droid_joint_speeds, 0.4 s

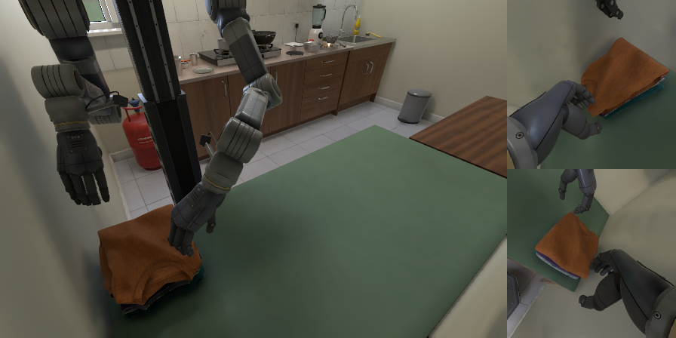R joints -1 -20 16 138 4 -89 -12, 295 -270 992, -15 -13 -98, 99 -4 -14, 59, tips 15 10 124, 21 84 125, 4 85 125, -12 85 122, -27 87 109. L joints -6 47 -45 54 60 -67 -53, 500 -120 929, 0 0 -100, -2 100 0, 42, tips 15 -19 124, 21 -75 125, 4 -76 125, -12 -76 122, -28 -78 109. Torso joints 708. Base. Camera 838 -180 1354, -67 42 -61, 54 84 -2

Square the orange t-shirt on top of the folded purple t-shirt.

[0.00, 0.00, 0.00, 0.00, 0.00, 0.00, 0.00, 0.38, 0.000, 0.000, 0.000, 0.000, 0.000, 0.000, 0.000, 0.000, 0.000, 0.000, 0.000, 0.000, 0.000, 0.000, 0.000, 0.23, -0.23, -0.05, 0.41, -0.13, 0.02, 0.22, 0.46, 0.000, 0.011, 0.000, 0.000, -0.011, 0.000, 0.000, -0.010, 0.000, 0.000, -0.010, 0.000, 0.000, -0.010, 0.000, 0.000, 0.000, 0.000, 0.000]
